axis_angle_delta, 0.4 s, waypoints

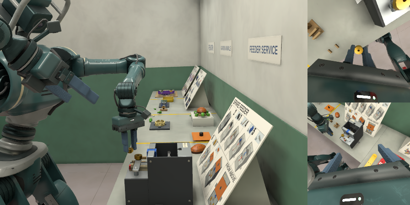R 343 -336 1161, 51 54 -67, 78 -63 8, 110. L 359 61 907, 0 1 -100, -68 -73 -1, 24. Base. Camera 606 -964 1263, -14 97 -18, 99 14 -4

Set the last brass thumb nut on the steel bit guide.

right position: 0.0 0.0 0.0
left position: 1.6 -4.8 3.8; rotation: 0.00 -0.01 1.00 33.1; gripper: 0.0
base: 0.0 0.0 0.0
